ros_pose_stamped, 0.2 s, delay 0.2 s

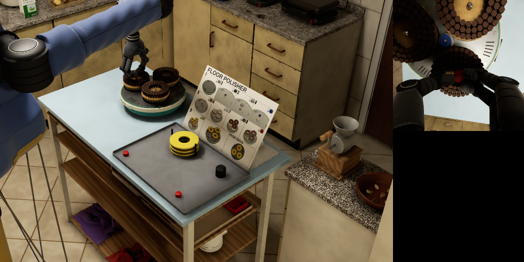R 893 -18 151, 0 0 -100, -98 20 0, 11, tips 0 -19 159, 15 16 160, -15 14 161. Base. Camera -885 -1337 1393, 71 40 -58, 49 -87 1
pose: {position: {x: 0.8934, y: -0.0180, z: 0.1515}, orientation: {x: 0.632, y: -0.775, z: 0.000, w: 0.001}}
gripper: {position: 0.0111}
thumb: {thumb_x: 0.0000, thumb_y: -0.0188, thumb_z: 0.1589}
index: {index_x: 0.0152, index_y: 0.0158, index_z: 0.1605}
middle: {middle_x: -0.0152, middle_y: 0.0137, middle_z: 0.1605}
base: {forward: 0.0000, left: 0.0000, turn_left: 0.000}

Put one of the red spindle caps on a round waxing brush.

pose: {position: {x: 0.8955, y: -0.0194, z: 0.1463}, orientation: {x: 0.633, y: -0.775, z: 0.000, w: 0.001}}
gripper: {position: 0.0000}
thumb: {thumb_x: 0.0000, thumb_y: -0.0129, thumb_z: 0.1558}
index: {index_x: 0.0152, index_y: 0.0119, index_z: 0.1589}
middle: {middle_x: -0.0152, middle_y: 0.0090, middle_z: 0.1584}
